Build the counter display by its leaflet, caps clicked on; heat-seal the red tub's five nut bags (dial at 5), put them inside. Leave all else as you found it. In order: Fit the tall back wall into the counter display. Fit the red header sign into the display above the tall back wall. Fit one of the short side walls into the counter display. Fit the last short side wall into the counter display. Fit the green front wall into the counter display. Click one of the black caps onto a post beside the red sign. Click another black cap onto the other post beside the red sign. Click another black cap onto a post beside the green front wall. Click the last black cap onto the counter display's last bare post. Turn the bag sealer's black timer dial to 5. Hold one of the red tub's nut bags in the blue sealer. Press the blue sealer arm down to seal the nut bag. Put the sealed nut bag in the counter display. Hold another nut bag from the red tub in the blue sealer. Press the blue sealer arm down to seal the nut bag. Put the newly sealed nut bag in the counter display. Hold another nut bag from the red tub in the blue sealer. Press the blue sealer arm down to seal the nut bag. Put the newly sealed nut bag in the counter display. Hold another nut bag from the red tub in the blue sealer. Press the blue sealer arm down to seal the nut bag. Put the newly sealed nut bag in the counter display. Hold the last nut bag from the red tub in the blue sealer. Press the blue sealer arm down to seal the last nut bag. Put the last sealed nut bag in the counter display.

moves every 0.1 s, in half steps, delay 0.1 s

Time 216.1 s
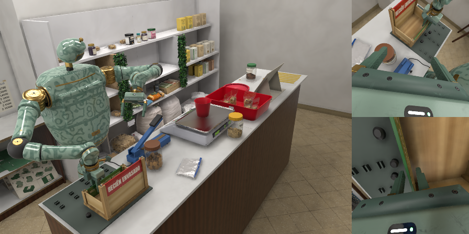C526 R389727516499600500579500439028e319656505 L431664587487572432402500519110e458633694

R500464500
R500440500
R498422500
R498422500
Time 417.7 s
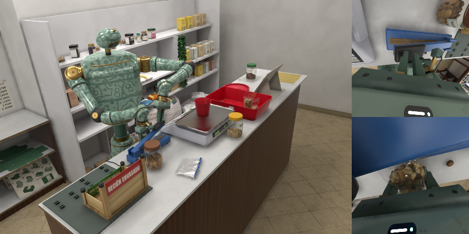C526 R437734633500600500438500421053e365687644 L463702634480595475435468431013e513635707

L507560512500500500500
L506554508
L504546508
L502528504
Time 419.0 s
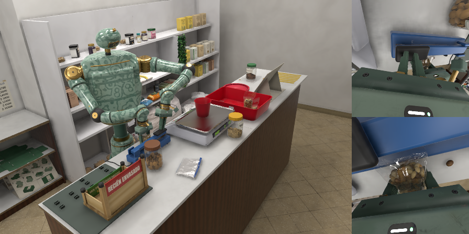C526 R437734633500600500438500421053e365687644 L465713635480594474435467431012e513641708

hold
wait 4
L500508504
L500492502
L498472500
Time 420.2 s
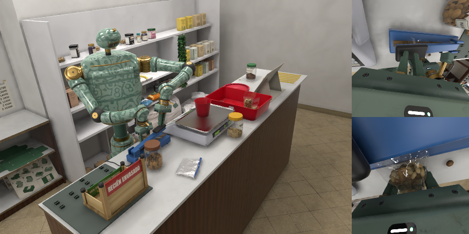C526 R437734633500600500438500421053e365687644 L463701634480595475435468431012e513635707

L485422479
L487422481
L491432487
L494450494
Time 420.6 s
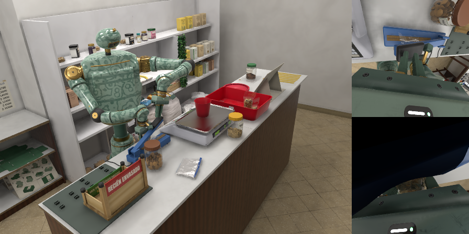C526 R437734633500600500438500421053e365687644 L460684630480595475435468431013e512628703

L496472498
L498488498
hold
hold
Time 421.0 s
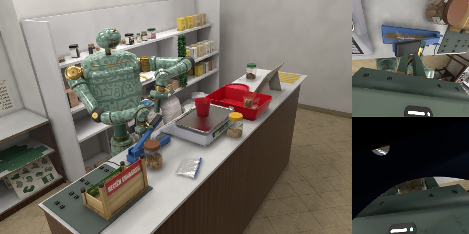C526 R437734633500600500438500421053e365687644 L460680630480595475435468431013e512626703

hold
hold
R483490513496500494500e472516494
R464480526491500487500
R456468534483500481500
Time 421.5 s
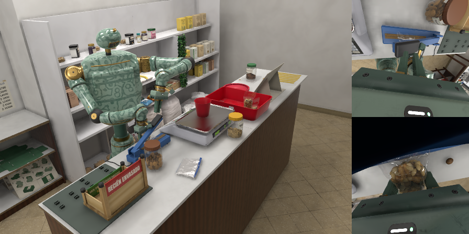C526 R434732635505600497438500421053e360690643 L460680629480595475435467431013e512626703

R458458532479498475500
R471458520480492473500
R486462507484484473500
R494462498486480473500
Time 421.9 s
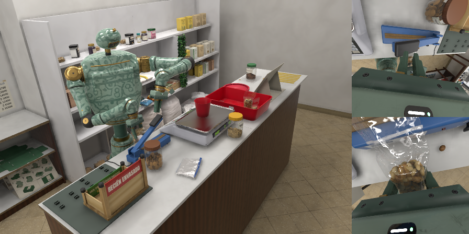C526 R427724640524596484443501418053e346696643 L460680630480594474435467431013e512626703

R498460492484478471500
R498458492484478471500
R500456492484478471500
R505454490484480471500
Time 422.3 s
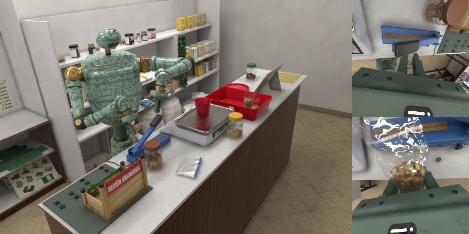C526 R427715638547586479457501410053e335695638 L460680629480595474435467431013e512626703

R509456490486480471500
R509462490490478471500
R510466493494478470500 L500496502
R510468495498478468500 L498472502
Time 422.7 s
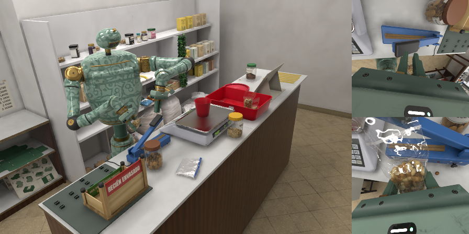C526 R429707636567572481471502404053e325693634 L460680630480595475435467431013e512626703

R512470497500478468500 L498444500500500500503
R512470497500476468500 L490424499500502498500
R512472497500476468500 L480418501502506496515
R512472497500476468500 L470436502506514492500
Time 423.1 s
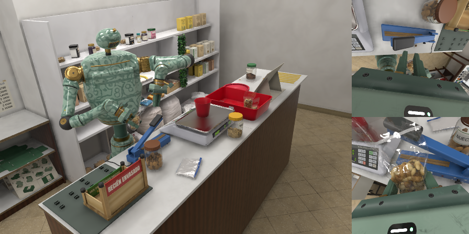C526 R432701635584555494489506401053e316690632 L458666630480595475434468432031e511619702

R514470495500478468500 L464458504511524487515
R514470495500478468500 L460472504513530485500
R514470495500476468500 L456476503511532485516
R512470499500476468500 L452478505511532485500
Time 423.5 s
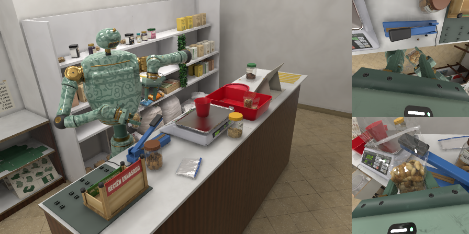C526 R435695634594534509507506400053e311685627 L450658630486598486419481445062e505611692

R514466503500476466500 L452478505511530483515
R514468507502478470500e517384411 L460482504511524485500
R512474497501484476500e544342398 L466486502509522488500
R507482486499488482500e563332415 L470486502509520490507
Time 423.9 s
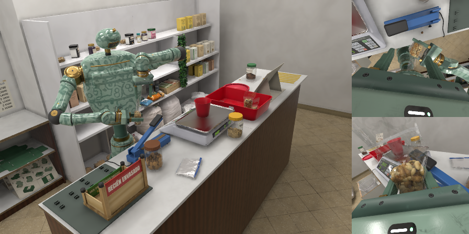C526 R438689635596513523523503403053e315664611 L441655631495600495408494461077e496604682

R503484484499490484500e559374449 L474486502506516492500
R500484492499490486500 L478488503504514492500
R500490502501492490500 L484492503504510496500
hold
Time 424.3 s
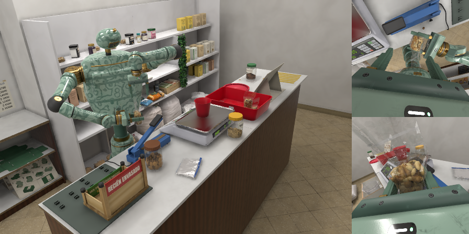C526 R438686632596504529529500404053e323648605 L436652631500600500404500471084e491601678

L500500502500500500500
hold
hold
L498498500
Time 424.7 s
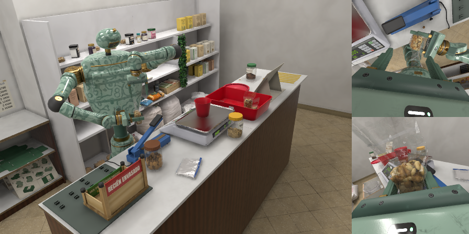C526 R438686633596504529529500404053e323648605 L436652631500600500404500471084e491601678

R498498502
hold
R500498502
L500500502
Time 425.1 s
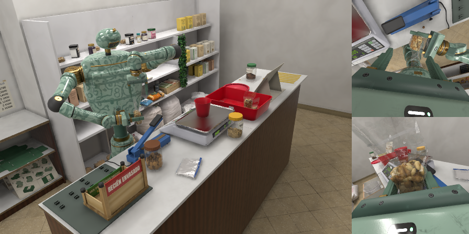C526 R438686633596504529529500404053e323648605 L436652631500600500404500471084e491601678

hold
hold
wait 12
L490522497
L482546495
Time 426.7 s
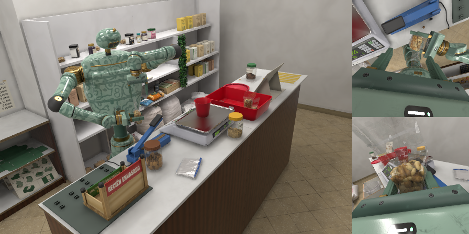C526 R438686633596504529529500404053e323648605 L436653631500600500404500470084e491601677

L480562495
L482562497
L488556499
L494544500498500502460
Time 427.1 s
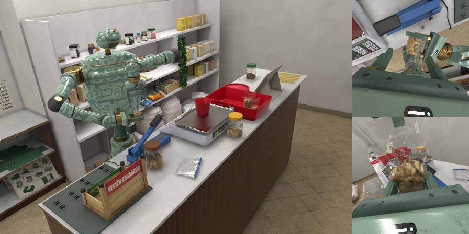C526 R438686633596504529529500404053e323648605 L432665630500600500404500470084e490608673

L494524500500500502460
L492508500500500500460
L494500500500500500460
L498498500500500500471
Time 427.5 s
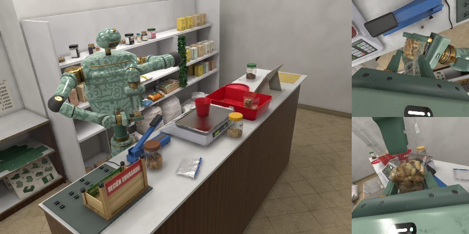C526 R438686633596504529529500404053e323648605 L431670629500600500404500470014e489610671

hold
hold
hold
hold
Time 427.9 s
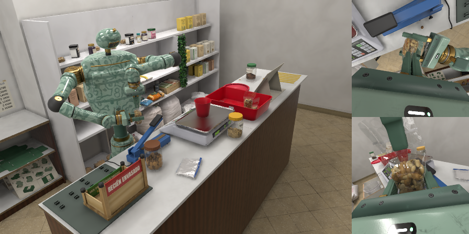C526 R438686633596504529529500404053e323648605 L431670629500600500404500470002e489610672

R500500502500500500540
R500500502500500500540
R500498502500500500532
hold
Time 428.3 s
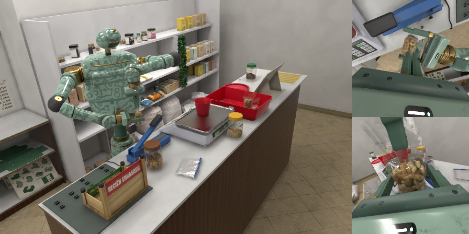C526 R438686633596504529529500404094e323648605 L431670629500600500404500470002e489610672

hold
R498500500
hold
R486500493
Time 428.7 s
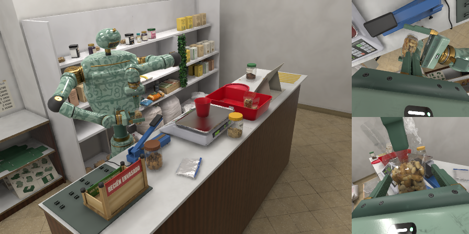C526 R438686633596504529529500404100e323648605 L431670629500600500404500470002e489610671

R463502482
R440502468
R424504460
R428504462
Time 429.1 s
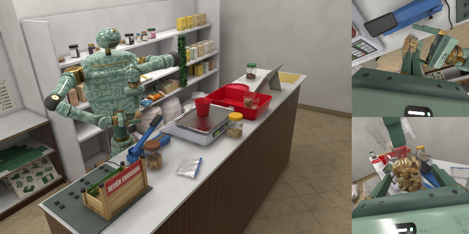C526 R429686628596504529529500404100e314643605 L431670629500600500404500470002e489610672

R444504471e466472502
R467502482
hold
R498498500
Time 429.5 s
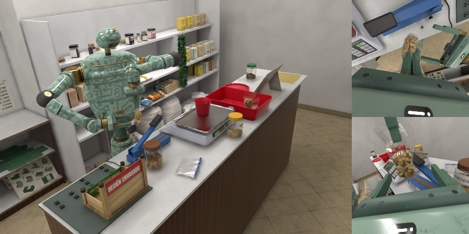C526 R419687622596504529529500404100e309639605 L431670629500600500404500470002e489610672

hold
hold
hold
hold
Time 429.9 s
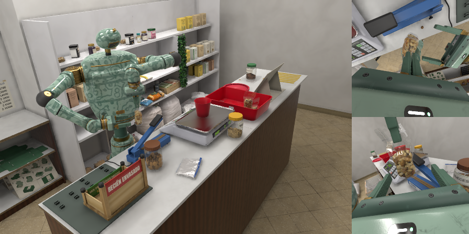C526 R419687622596504529529500404100e309639605 L431670629500600500404500470002e489610671

hold
hold
B501497500
B504493500
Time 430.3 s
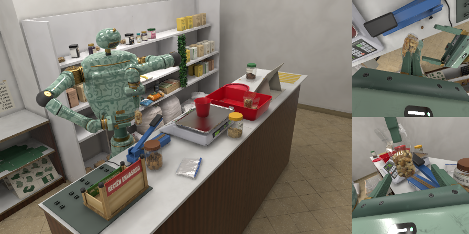C526 R419687622596504529529500404100e309639605 L431670629500600500404500470002e489610671

B507488500
B511483500
B514477500
B516472500
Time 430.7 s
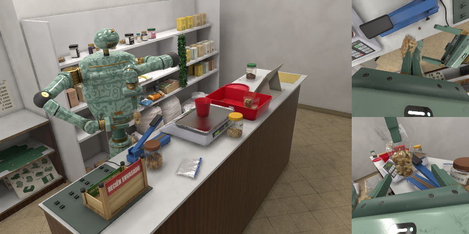C526 R415687617596504529529500404100e304639598 L427670624500600500404500470002e484610665

B518468500
B521465500
B523461501
B525457501
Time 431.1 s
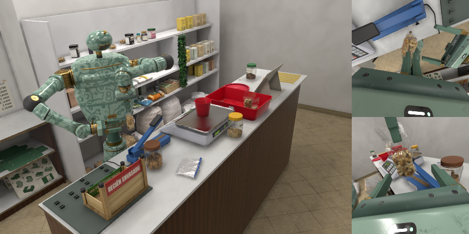C526 R403687602596504529529500404100e294639585 L416670609500600500405500470002e474610651

B527455500
L496498500 B528453500
B528452500
B529451500
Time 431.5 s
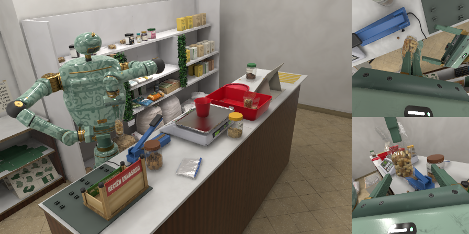C526 R391687586596504529529500404100e280639567 L404670593500600500405500470002e460610633

B529451500
R500500500 B529451501
B528453501
B527454500
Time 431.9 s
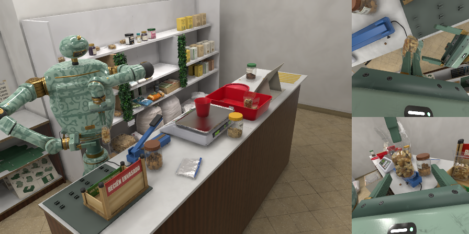C526 R377687567595504530530500404100e266639547 L389670574500600500405500470002e446610614

B525457500
B524460500
B522463500
B519467500
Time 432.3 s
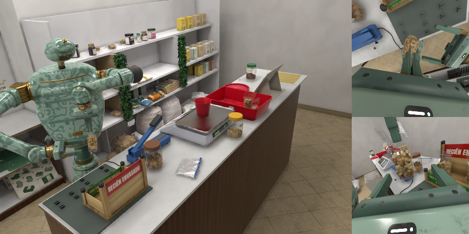C526 R364687550595504529530500404100e254639531 L376670557500600500405500470002e433610598

B516472500
B514476500
B511481500
B508487500
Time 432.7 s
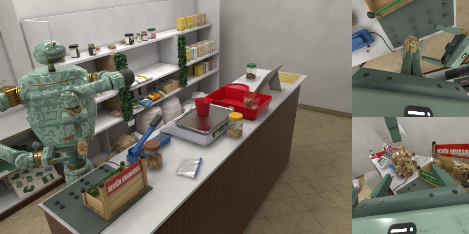C526 R356687540595504530530500404100e247639522 L368670547500600500405500470002e426610589

B505492500
hold
hold
hold
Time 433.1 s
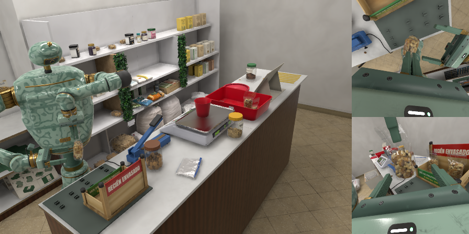C526 R354687537595504530530500404100e245639520 L367670544500600500405500470002e425610587

hold
hold
hold
hold
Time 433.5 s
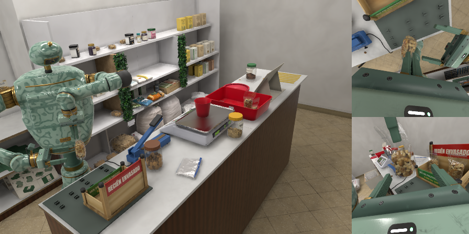C526 R354687537595504530530500404100e245639520 L367670544500600500405500470002e425610587

hold
hold
L515502491500510500500
L529506480500522500500
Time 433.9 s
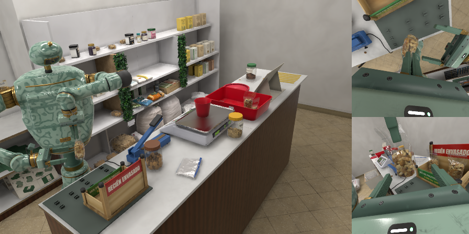C526 R354687537595504530530500404100e245639520 L367670544500600500404500471002e425611587

L544510472500530500500
L552510467498536500500
L554510465498538500500
L552510465500538500500
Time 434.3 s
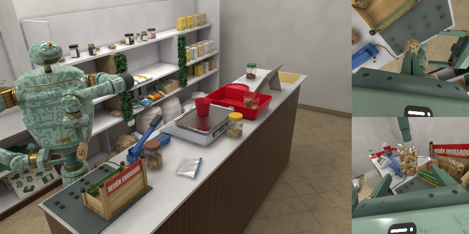C526 R355687537595504530530500404100e245639520 L376672538500600500400500494002e429617588

L552510465500540500500
L552510465498540498500
L552510467498538498500
L548510471498538500500
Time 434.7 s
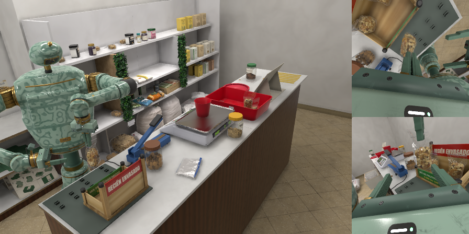C526 R354687537595504529530500404100e245639520 L388675530500600501402500522002e430623589

L546510473498538500500
L546510473498534500500
L554514471498532498500
L558516469498530498500
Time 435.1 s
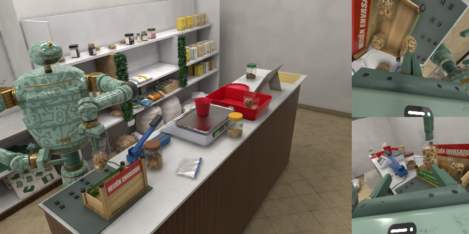C526 R354687537595504529530500404100e245639520 L398677524499600500411499546002e430629589

L554514475500526500500
L541510482500520500500
L521506491498512498500
L506500498498504498500
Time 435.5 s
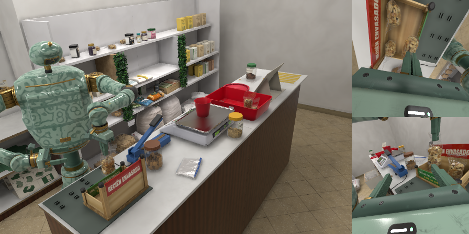C526 R355687537595504529530500404100e245639520 L408681519500600500421499561002e430632588

L498498500
hold
hold
hold
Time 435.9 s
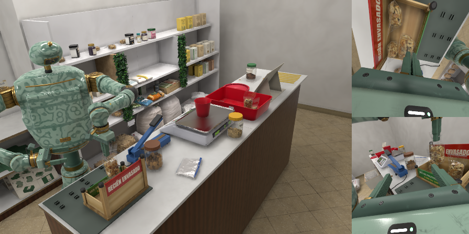C526 R354687537595504530530500404100e245639520 L408680519500600500421500561002e430632588

L500498502
hold
hold
hold
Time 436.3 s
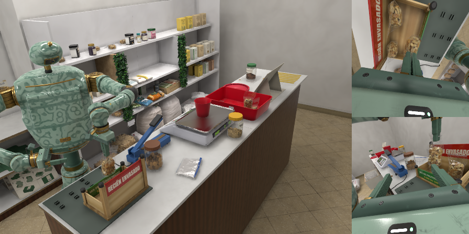C526 R354687537595504530530500404100e245639520 L408680519500600500421500561002e430632588

hold
hold
hold
hold
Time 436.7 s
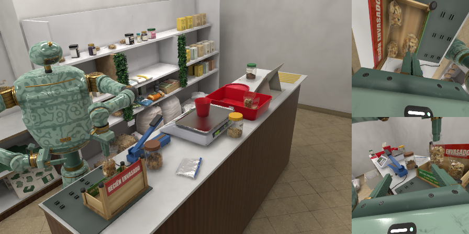C526 R355687537595504530530500404100e245639520 L408680519500600500421500561002e430632588

hold
hold
hold
hold
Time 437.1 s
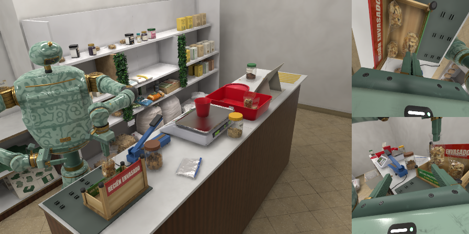C526 R355687537595504530530500404100e245639520 L408680519500600500421500561002e430632588

hold
hold
hold
hold
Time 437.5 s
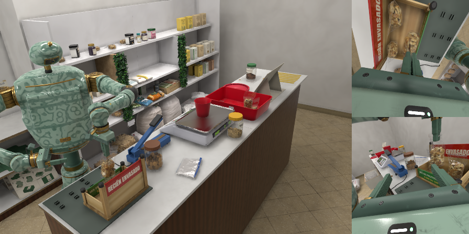C526 R355687537595504530530500404100e245639520 L408680519500600500421500561002e430632588

hold
hold
hold
hold
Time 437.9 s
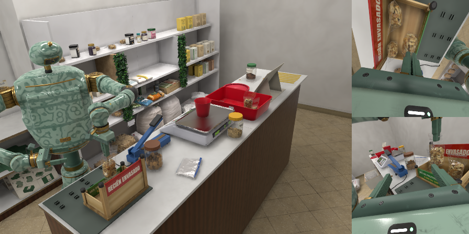C526 R355687537595504530530500404100e245639520 L408680519500600500421500561002e430632588

hold
hold
hold
hold
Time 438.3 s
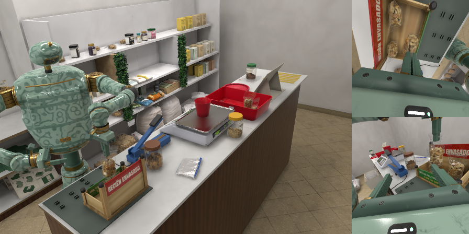C526 R355687537595504530530500404100e245639520 L408680519500600500421500561002e430632588

hold
hold
hold
hold
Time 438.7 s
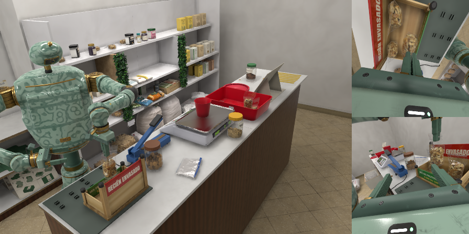C526 R355687537595504530530500404100e245639520 L408680519500600500421500561002e430632588

hold
hold
hold
hold
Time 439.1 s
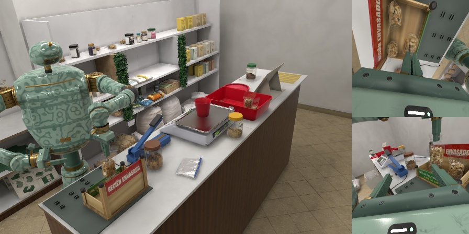C526 R355687537595504530530500404100e245639520 L408680519500600500421500561002e430632588

hold
hold
hold
hold
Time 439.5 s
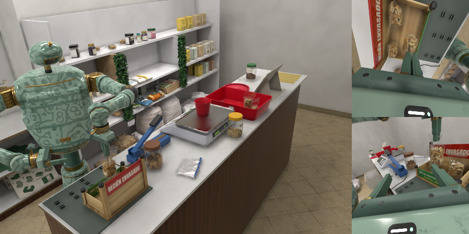C526 R355687537595504530530500404100e245639520 L408680519500600500421500561002e430632588

hold
hold
hold
hold
